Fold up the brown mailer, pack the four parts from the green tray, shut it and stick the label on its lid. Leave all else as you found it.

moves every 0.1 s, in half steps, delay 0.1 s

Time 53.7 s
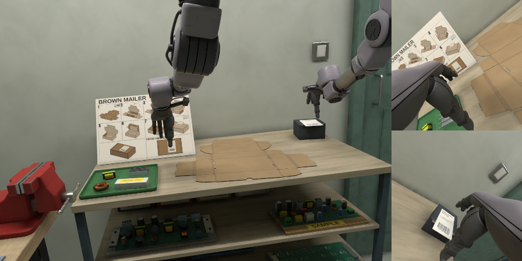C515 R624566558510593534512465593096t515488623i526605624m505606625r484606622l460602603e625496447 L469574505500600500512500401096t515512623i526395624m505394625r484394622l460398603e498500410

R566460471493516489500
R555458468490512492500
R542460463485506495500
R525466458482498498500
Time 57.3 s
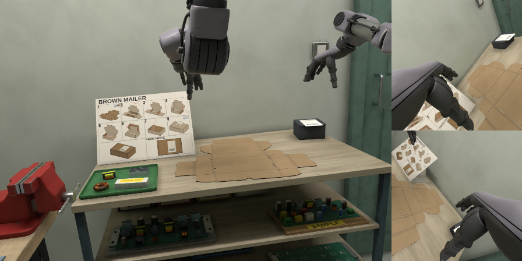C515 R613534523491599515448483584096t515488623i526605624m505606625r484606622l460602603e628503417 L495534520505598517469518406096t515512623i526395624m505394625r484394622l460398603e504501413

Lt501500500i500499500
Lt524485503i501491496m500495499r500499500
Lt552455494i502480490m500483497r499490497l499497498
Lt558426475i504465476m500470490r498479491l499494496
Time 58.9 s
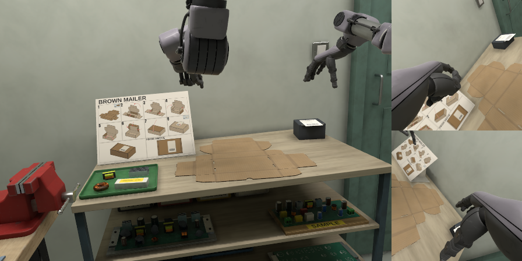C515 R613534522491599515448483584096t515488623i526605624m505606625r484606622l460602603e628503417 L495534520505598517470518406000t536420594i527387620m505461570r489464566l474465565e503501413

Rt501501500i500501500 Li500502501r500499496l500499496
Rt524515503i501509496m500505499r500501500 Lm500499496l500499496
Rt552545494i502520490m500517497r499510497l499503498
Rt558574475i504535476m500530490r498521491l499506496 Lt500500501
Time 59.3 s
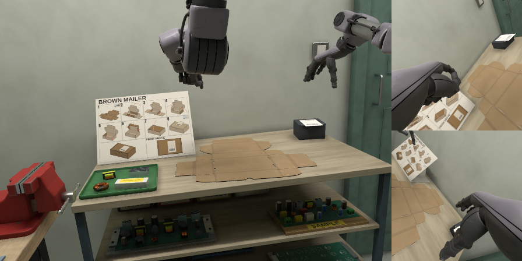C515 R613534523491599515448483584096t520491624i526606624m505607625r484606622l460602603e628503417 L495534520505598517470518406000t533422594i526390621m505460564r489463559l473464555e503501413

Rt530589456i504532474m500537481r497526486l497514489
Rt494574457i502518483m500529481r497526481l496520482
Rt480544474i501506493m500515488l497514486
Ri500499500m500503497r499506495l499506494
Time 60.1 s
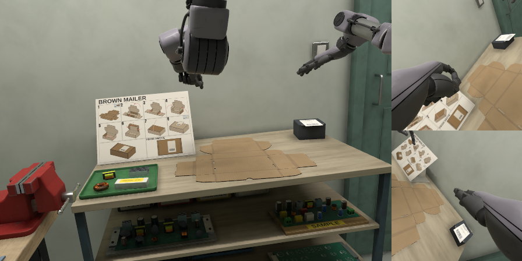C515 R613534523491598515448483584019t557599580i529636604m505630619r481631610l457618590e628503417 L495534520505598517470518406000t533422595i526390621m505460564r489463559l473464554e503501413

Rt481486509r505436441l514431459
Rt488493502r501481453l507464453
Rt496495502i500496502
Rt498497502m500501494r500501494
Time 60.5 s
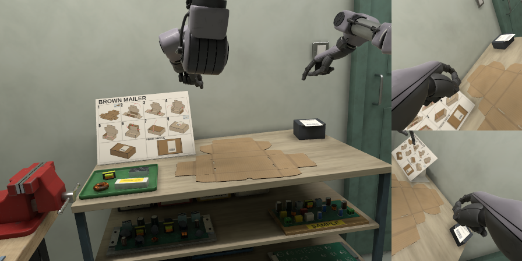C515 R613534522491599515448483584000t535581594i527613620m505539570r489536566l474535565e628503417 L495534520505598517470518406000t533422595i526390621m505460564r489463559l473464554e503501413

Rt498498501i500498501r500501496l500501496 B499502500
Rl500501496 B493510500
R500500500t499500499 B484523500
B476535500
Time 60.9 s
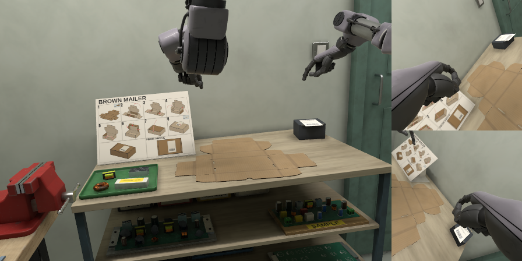C515 R612534522491598515448483584000t533578595i526610621m505540564r489537559l473536555e627503416 L494534520505598517470518406000t533422595i526390621m505460564r489463559l473464554e502501412

B474539499
B478534499
B486522500
hold
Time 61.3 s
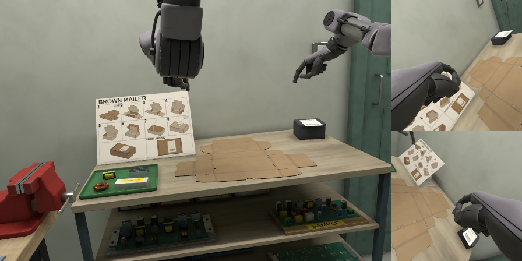C515 R597535509491599515448483584000t533578595i526610621m505540564r489537559l473536554e612503403 L479534507505598517469517406000t533422595i526390621m505460564r489463559l473464554e487501399

hold
hold
hold
hold
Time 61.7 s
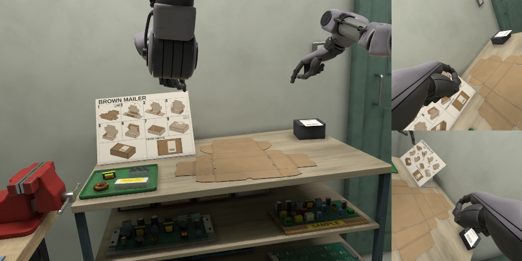C515 R597534509491598515448483584000t533578595i526610621m505540564r489537559l473536554e612503403 L479534506505598517470518406000t533422595i526390621m505460564r489463559l473464554e487501399

hold
E494510
E476500
E457489
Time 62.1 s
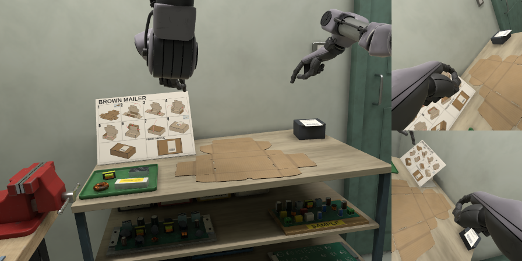C515 R597534509491599515448483584000t533578595i526610621m505540564r489537559l473536554e612503403 L478534506505598517470518406000t533422595i526390621m505460564r489463559l473464554e487501399

E451482
E463483
hold
hold
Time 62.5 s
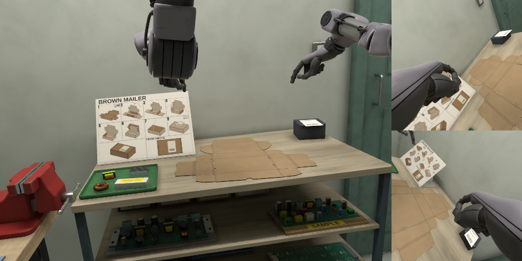C515 R597534509491599515448483584000t533578595i526610621m505540564r489537559l473536554e612503403 L478534506505598517470518406000t533422595i526390621m505460564r489463559l473464554e487501399

hold
hold
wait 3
R500506500 L500506500
R500516500e500516500 L500516500e500516500
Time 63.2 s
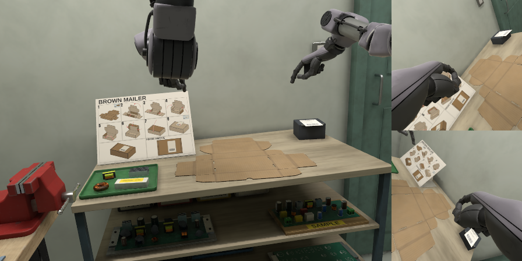C515 R597534509491598515448483584000t533578595i526610621m505540564r489537559l473536554e612503403 L478534506505598517470518406000t533422595i526390621m505460564r489463559l473464554e487501399

R500526500e500528500 L500526500e500528500
R500534500e500540500 L500536500e500540500
R500540500e500542500 L500540500e500542500
R500552500e500544498 L500550500e500544498
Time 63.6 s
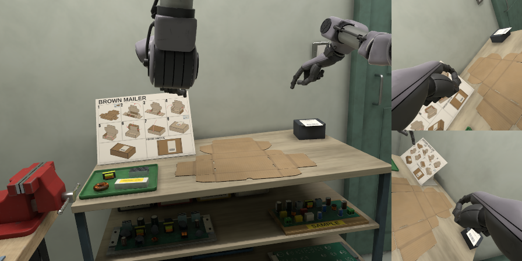C515 R597541509491599515448483584000t533578595i526610621m505540564r489537559l473536554e612508403 L478541506505598517470518406000t533422595i526390621m505460564r489463559l473464554e487505399

R500554500e500544498 L500554500e502544498
R500546500e500542500 L500548500e500542500
R500542500e500542500 L500542500e500542500
R500544500e500542500 L500542500e500542500
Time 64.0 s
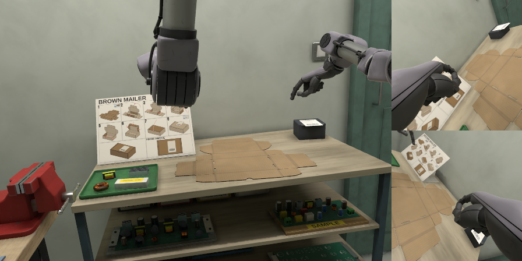C515 R597552509491598515448483584000t533578595i526610621m505540564r489537559l473536554e612519403 L478552506505598517470518406000t533422595i526390621m505460564r489463559l473464554e487517399

R500544500e500542500 L500544500e500542500
R500542500e500542500 L500542500e500542500
R500542500e500542500 L500542500e500542500
R500542500e500542500 L500540500e500542500
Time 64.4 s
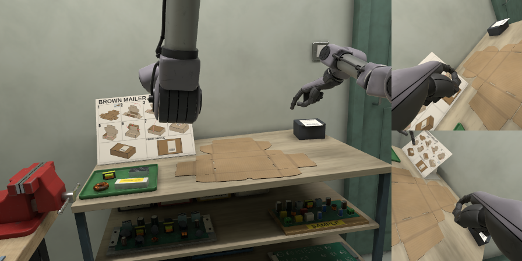C515 R597560509491598515448483584000t533578595i526610621m505540564r489537559l473536554e612525403 L478560506505598517470518406000t533422595i526390621m505460564r489463559l473464554e487523399

R500540500e500542500 L500540500e500542500
R500540500e500542500 L500542500e500542500
R500540500e500542500 L500540500e500542500
R500542500e500542500 L500542500e500542500
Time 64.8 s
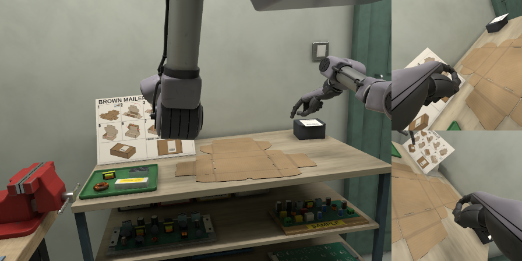C515 R597569509491598515448483584000t533578595i526610621m505540564r489537559l473536554e612534403 L478569506505598517470518406000t533422595i526390621m505460564r489463559l473464554e487532399

R500542500e500542500 L500542500e500542500
R500542500e500542500 L500542500e500542500
R500542500e500544500 L500542500e500544500
R500540500e500542500 L500540500e500542500
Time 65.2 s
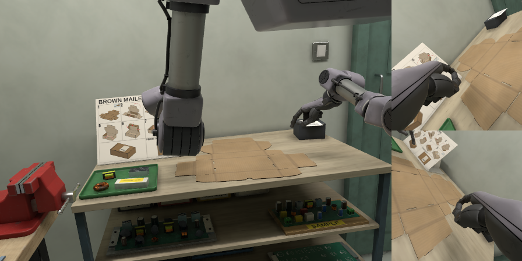C515 R597578509491599515448483584000t533578595i526610621m505540564r489537559l473536554e612543403 L478578506505598517470518406000t533422595i526390621m505460564r489463559l473464554e487541399

R500542500e500542500 L500542500e500542500
R500542500e500542500 L500540500e500542500
R500544500e500544500 L500544500e500544500
R500538500e500544500 L500540500e500544500
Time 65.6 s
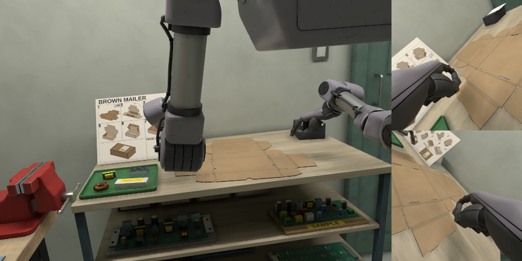C515 R597587509491598515448483584000t533578595i526610621m505540564r489537559l473536554e612552403 L478587506505598517470518406000t533422595i526390621m505460564r489463559l473464554e487550399

R500530500e500542502 L500532500e498542500
R500522500e500532502 L500522500e498532500
R500512500e500518500 Le498516500
hold
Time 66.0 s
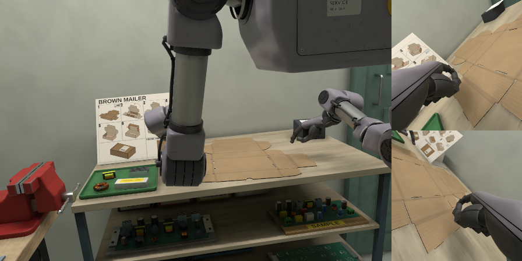C515 R597593509491599515448483584000t533578595i526610621m505540564r489537559l473536554e612561403 L479593506505598517470518406000t533422595i526390621m505460564r489463559l473464554e487559399

hold
hold
R499506508 L499508508
R501528546 L500530548
R500552585 L500552587500502500500
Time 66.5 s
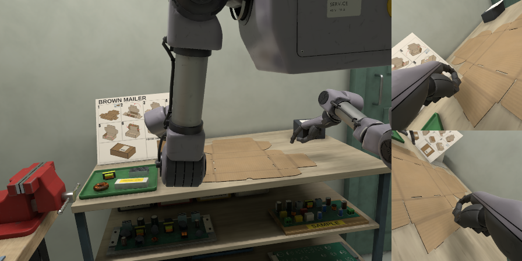C515 R596594510491599515448483584000t533578595i526610621m505540564r489537559l473536554e612561407 L478594508505598517470517406000t533422595i526390621m505460564r489463559l473464554e488558403

R501558575 L501558577
R500554536 L500554538
R500538500 L500540500
R500518496
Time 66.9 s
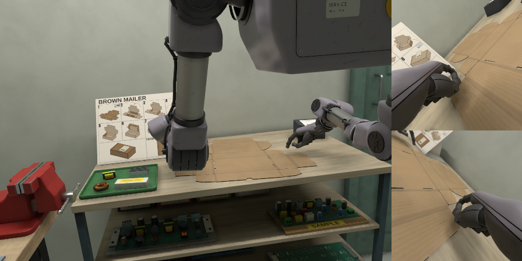C515 R597605522491599514448483584000t533578595i526610621m505540564r489537559l473536554e612560416 L478605520506599516469517407000t533422595i526390621m505460564r489463559l473464554e489556413

hold
hold
hold
R500504498 L500504498
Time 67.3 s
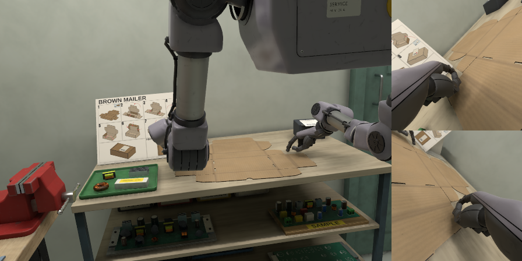C515 R597606522491598515448483584000t533578595i526610621m505540564r489537559l473536554e612560416 L478606520505598517469518407000t533422595i526390621m505460564r489463559l473464554e489556413

R500506500 L500506502
R500508500 L500510502
R500510500 L500510500
R500510500 L500508498
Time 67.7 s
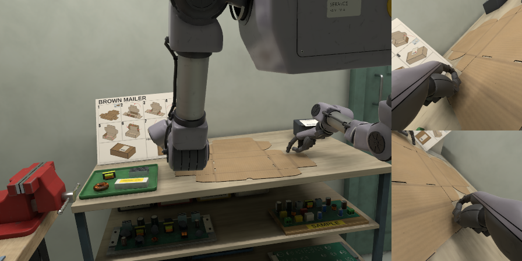C515 R597607522491598515448483584000t533578595i526610621m505540564r489537559l473536554e612560415 L478607520505598517469517407000t533422595i526390621m505460564r489463559l473464554e489556413

R500508500 L500508498
R500498500 L500500500
R500498498
hold
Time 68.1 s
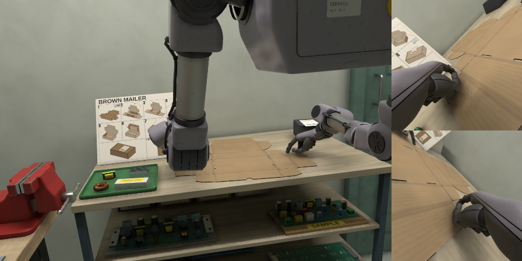C515 R597608522491598515448482584000t533578595i526610621m505540564r489537559l473536554e612560415 L479608520506598517469518407000t533422595i527389621m505460564r489463559l473464554e489556413

L500500500
Li500501500
hold
R500502498 L500502496i500501500
R499504492 L501504490
R500504482 L501506478
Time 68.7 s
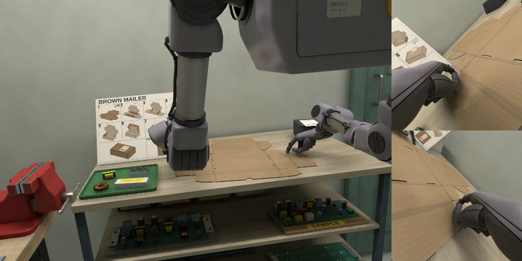C515 R597608522491598515448483584000t533578595i526610621m505540564r489537559l473536554e612560415 L478607520505598517469518407000t533422595i526390621m505460564r489463559l473464554e490556413

R499504472i500499500 L500504462i500502501
R500504462 L501504444
R501504454i500498501 L500504428
R502502448i500497501 L502504418
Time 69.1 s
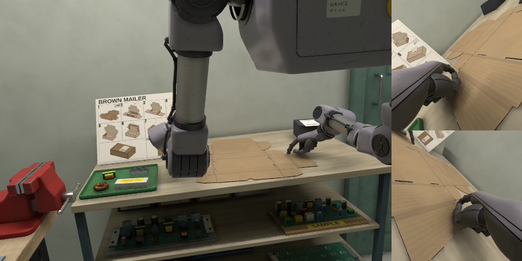C515 R597608517491598515448482584000t533578595i527612621m505540564r489537559l473536554e612560410 L479608513505598517469518407000t533422595i527388621m505460564r489463559l473464554e489558406

R502502444 L504502410i500504502
R505502442i500496501 L507502408
R506502444 L506502412
R507502442 L508504416
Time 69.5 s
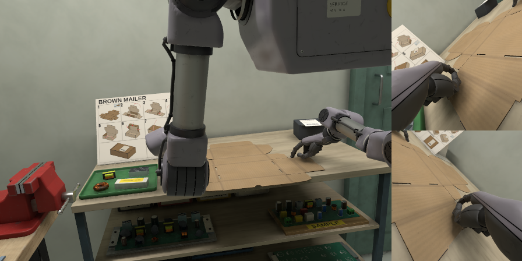C515 R597608506491598515449482584000t533578595i527611621m505540564r489537559l473536554e613561399 L479608496505598517469518407000t533422595i527389621m505460564r489463559l473464554e488560388

R507504442i500497501 L508504428
R506502446 L507504442i500503501
R505502454i500496502 L506502452
R503500470 L502498468
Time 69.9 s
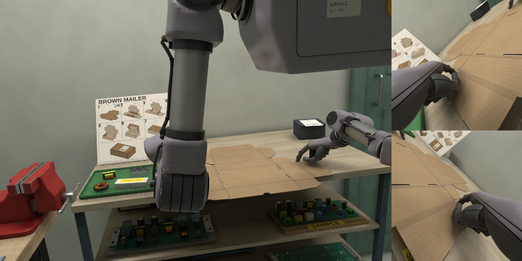C515 R598608495491598515449482584000t533578595i527611621m505540564r489537559l473536554e614560388 L481608481505598517469518407000t533422595i527389621m505460564r489463559l473464554e487559373

R501492488 L499490490
R500484502 L501476506498506500500i500503501
R499480510 L505460505500520500500i500501500
R505482527502494502500i500502499 L519450490502536498500i500499499
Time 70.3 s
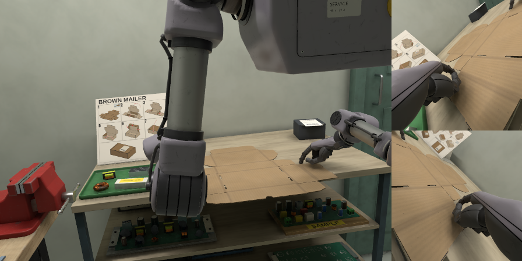C515 R599606491491598515448483584000t533578595i526607622m505540564r489537559l473536554e615560384 L481606478506598517468517407000t533422595i526392622m505460564r489463559l473464554e486558369

R519492559507480507500i500503499 L544450471504548496500i500498499
R536498591511466511500 L569458460502556496500
R544498608515460514500 L579476459500558500500
R540498609515460514500 L577496463498556502500
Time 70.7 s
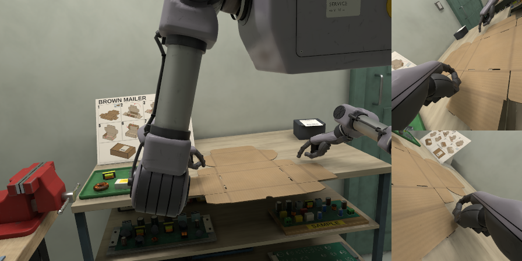C515 R603604505483597518436476573000t533578595i526610622m505540564r489537559l473536554e631559403 L492595472512598515437520425000t533422595i526390621m505460564r489463559l473464554e481557368

R536500607515460514500 L577510463496554502500
R532496592513466514500 L581520461496554502500
R520494553 L587536464496552502500
R504498515504496502500 L576540467496544504500
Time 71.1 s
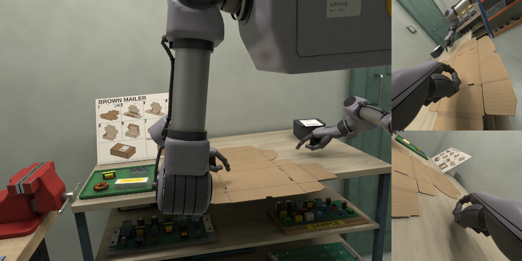C515 R609604525469593520423463552000t533578595i526610622m505540564r489537559l473536554e639552426 L508597464514599509413517454000t533422595i526390621m505460564r489463559l473464554e496560373

L545526477496526502500
R498500500500500500500 L513506493498510500500
hold
R500500500 L500500500
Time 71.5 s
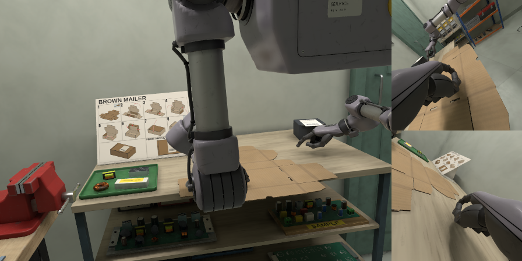C515 R609604525469593521423463551000t533578595i526610622m505540564r489537559l473536554e639552426 L516602460515599505406515469000t533422595i526390621m505460564r489463559l473464554e504561376

Rt501500500i500501499
Rt508504499i501508496m500498513r500499504l500500501
Rt517511495i502518490m500512545r501501529l501498510
Rt520518488i503528480m500562561r498537559l498514540
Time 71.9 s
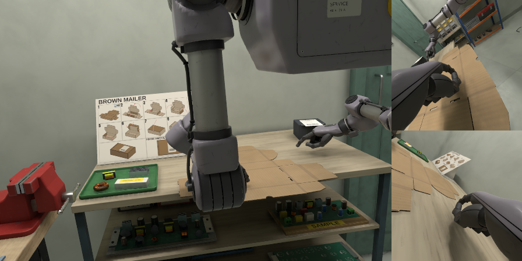C515 R609604525469593521423463552000t535579595i527612620m505539566r489537559l473536554e639552426 L516602460515599505406515469000t533422595i526390621m505460564r489463559l473464554e504561376

Rt515521482i502521484m500608529r492594544l489558547
Rt505516484i501513489m500596499r491601513l483584522
Rt500509491i501507493m500552480
Rt497503497l493532485
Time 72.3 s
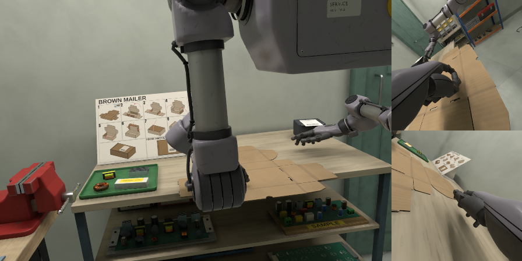C515 R609604525469593521423463552021t557600578i530639602m505634618r483616617l464585605e639552426 L516602460515599505406515469000t533422595i526390621m505460564r489463559l473464554e504561376

Rt499502499m500509491r499510491l498508493
R498508504500498500500m500507493r499506493l499506494 L500506502
R489524511500494500500t494503499 L500522504500504500500
R482540516500490500500t496502500 L497532506500508500500
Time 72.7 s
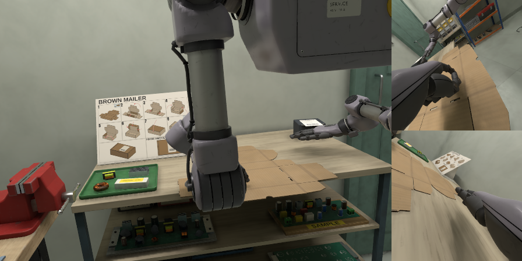C515 R609604525469593520423463551029t556604575i530643597m505652603r480643600l457619589e638552427 L516602460515599505406515469000t533422595i526390621m505460564r489463559l473464554e504561376

R478546520500490498500t499500500 L497526506
R480546520498490498500 L500516502
R480544518498490498500t505498500 L500512498
R472538517498488498500t499501500
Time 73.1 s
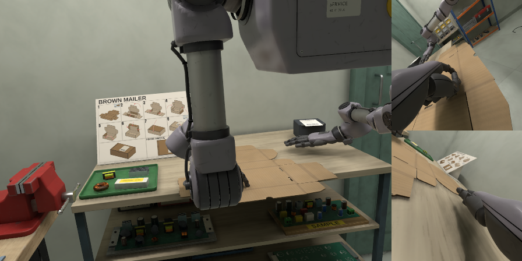C515 R604615529468593517418463545029t554604575i530643597m505653602r480644597l456622586e631548440 L516607461515599504405516472000t533422595i527389621m505460564r489463559l473464554e503561378

R450522510500484498500
R433506504500482500500t500500499
R426502499500482500500t501500500
R426500499500482500500 Li500502501
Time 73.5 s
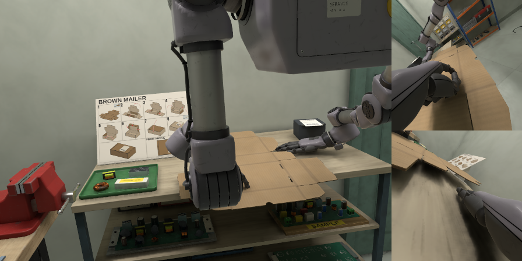C515 R595619531467593514414464537028t554605574i530643597m505653602r480644597l456622586e624545448 L516608461516599504405516472000t533422595i527389621m505460564r489463559l473464554e503561378

R428500500500484500500
R437498501500486500500 L500500500
R464498500 L500494500
L502488500
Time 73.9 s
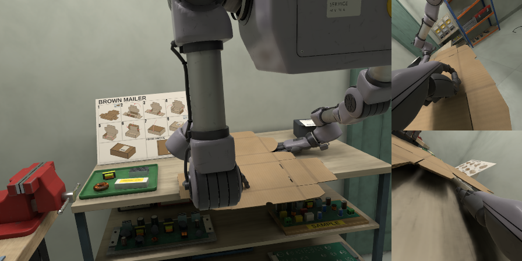C515 R580619531465593510411464526029t556604574i530643597m505653602r480644597l456622586e615541454 L516608461516599504405516472000t533422595i527389621m505460564r489463559l473464554e503561378

Ri500501499 L502486498i500502501
Ri500501498 L500482516500500502500i500500501
Ri500501498 L493476558500500504500i500499500
Ri500501498 L492478588497500506500
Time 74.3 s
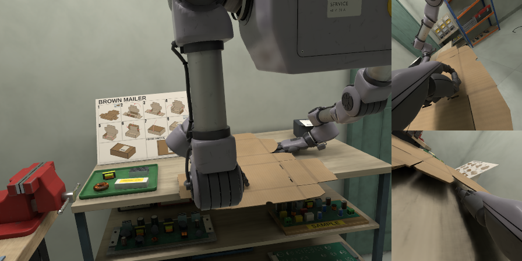C515 R579619531465593510410464525029t556604574i530644597m505653602r480644597l456622586e615541454 L516605462515599504405515472000t533422595i526391622m505460564r489463559l473464554e504561379

Ri500499500 L494496584497500508500i500499499
Ri500499501 L498516556i500500499
L499524522500500504500
Ri500499501 L500524504
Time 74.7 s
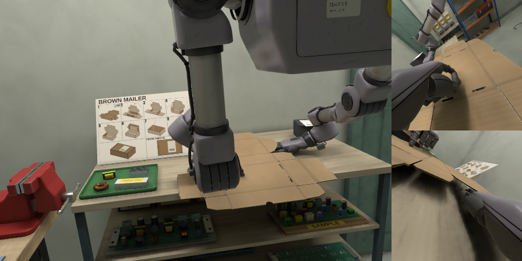C515 R579618531465593510410464525029t556604574i530643596m505653602r480644597l456622586e615541454 L515605478511599502405511472000t533422595i527389621m505460564r489463559l473464554e505560396

Ri500499502 L500524500
R492494499502502502500 L500524500
R471482491505504513500 Li500502501
R450470480504502519500i500501499
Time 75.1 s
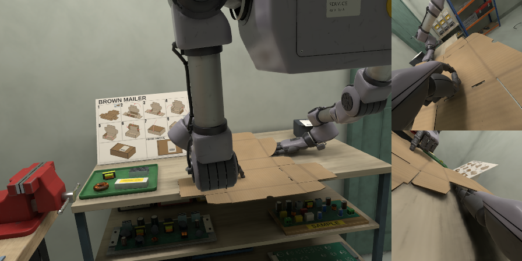C515 R577618531464593511411462526028t556604574i530642599m505653602r480644597l456622586e614543451 L514607479512599503405513473000t533422595i527385619m505460564r489463559l473464554e503560396

R444462475504496517500
R446456476503488510500i500502498 Li500504503
R453454470502484504500t502499500i500501499 Li499505503
R462454463500482500500 Li499506503
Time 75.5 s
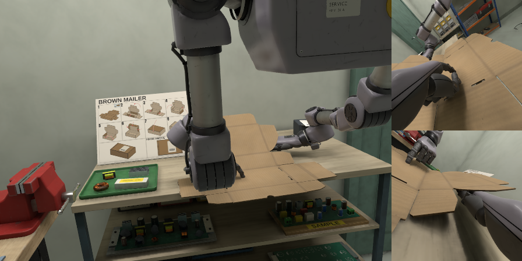C515 R568611527455588512415453523029t554605575i530643597m505653602r480644597l456622586e612548445 L514607479513599503405513473000t533422595i527385619m505460564r489463559l473464554e503561396

R477458455500484500500t503499500 Li499510504
R490464446500486500500 Li499511505
R499472439500488500500
R504482432500492500500t503499499 L503516490505490505500i499511505
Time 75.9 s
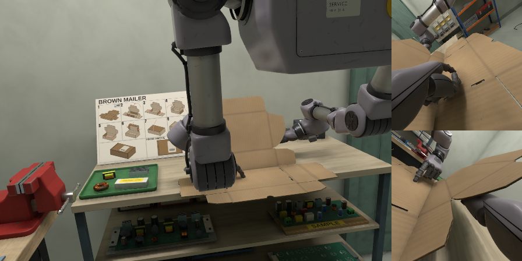C515 R562602518453588507413453513029t554604575i530644597m505653602r480644597l456622586e610552437 L515607479513599503405513473000t533422595i527385619m505460564r489463559l473464554e503561396

R507494424500496500500 L507520477524468501500i499513505
R509506421 L508522465542450499500
R510514431 L511524461549442498500i499513504
R508516451t504499500 L510522469542450499500
